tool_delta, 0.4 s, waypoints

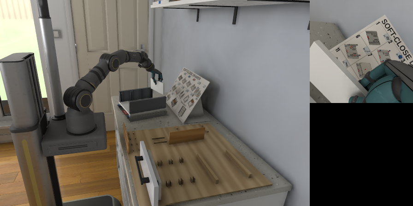R 25 439 1471, 7 100 -5, 90 -4 44, 5, tips 14 30 104, 17 47 106, 4 48 105. Base. Camera 627, 1 37 93, 100 -2 0

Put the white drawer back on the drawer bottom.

R504500506500501500495t502517493i499488495m500495498 B500500500
